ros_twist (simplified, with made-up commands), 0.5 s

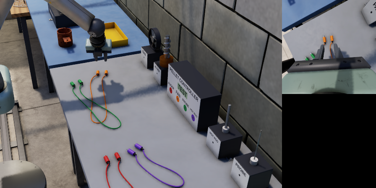R 552 -38 114, 17 43 -88, 93 -37 0, 32. Base. Camera 188 -1514 925, 30 78 -56, 94 -35 1

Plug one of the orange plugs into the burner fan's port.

twist: {linear: {x: 0.051, y: 0.047, z: -0.086}, angular: {x: 0.06, y: -0.02, z: 0.16}}
gripper: {position: 0.032}
cmd_vel: {linear: {x: 0.000, y: 0.000}, angular: {z: 0.000}}
